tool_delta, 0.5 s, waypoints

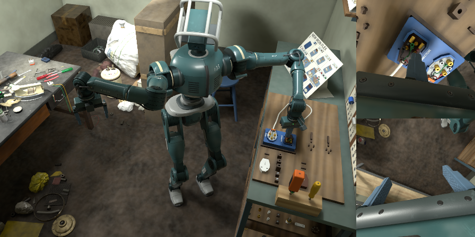R -389 908 954, 0 100 0, 94 0 35, 110. L 593 1166 1088, 1 100 -2, -100 1 -5, 0. Base. Camera 1253, 0 69 72, 100 0 0

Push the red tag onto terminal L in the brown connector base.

R499501499500500500500 L489504491499500518512 B500500500
